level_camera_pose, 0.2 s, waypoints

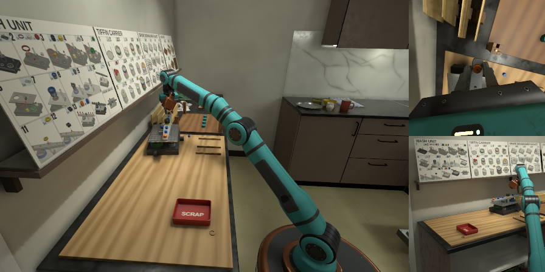R -220 416 1281, -6 99 13, 92 0 40, 29. Camera 579, 1 42 91, 100 -2 0
R445604570494599513592500540029

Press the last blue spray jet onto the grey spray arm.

R447601567493599514591500541029
